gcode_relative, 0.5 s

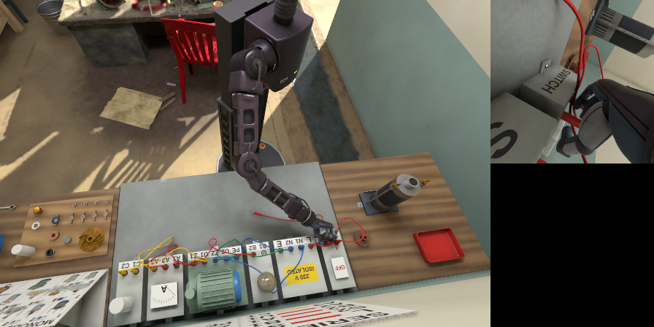R 635 -241 68, 85 -39 -35, 41 91 -2, 19, tips 14 18 90, 14 61 91, 5 37 59, -8 33 54, -18 33 47. Base. Camera 502 -600 1026, -31 33 -89, 68 73 3

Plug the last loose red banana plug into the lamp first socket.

G91 G1 X-51.1 Y5.5 Z16.4 A-4.3 B8.8 C9.0 S21.8
M100 (thumb) -0.3 1.4 0.0
M100 (index) 0.4 -2.4 0.9
M100 (middle) 0.0 0.3 1.6
M100 (ring) 0.1 -0.1 0.9
M100 (little) -1.0 -0.2 2.0
